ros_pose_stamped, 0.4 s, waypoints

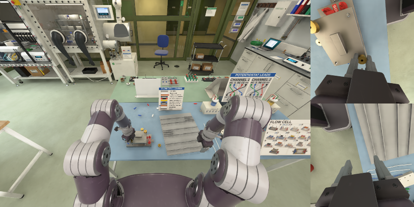R 335 -316 174, 1 0 -100, 100 0 1, 64. L 414 186 97, 0 0 -100, -90 44 0, 24. Base. Camera 24 -1 868, 72 -1 -69, -1 -100 0
right_pose: {position: {x: 0.3346, y: -0.3155, z: 0.1737}, orientation: {x: 0.707, y: 0.708, z: 0.002, w: 0.003}}
right_gripper: {position: 0.0643}
left_pose: {position: {x: 0.4145, y: 0.1860, z: 0.0973}, orientation: {x: 0.531, y: -0.847, z: 0.001, w: 0.001}}
left_gripper: {position: 0.0245}
base: {forward: 0.0000, left: 0.0000, turn_left: 0.000}

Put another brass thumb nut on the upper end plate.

right_pose: {position: {x: 0.3348, y: -0.3156, z: 0.1737}, orientation: {x: 0.707, y: 0.708, z: 0.002, w: 0.003}}
left_pose: {position: {x: 0.4154, y: 0.1856, z: 0.0956}, orientation: {x: 0.492, y: -0.871, z: 0.001, w: 0.000}}
left_gripper: {position: 0.0395}
base: {forward: 0.0000, left: -0.0001, turn_left: 0.000}
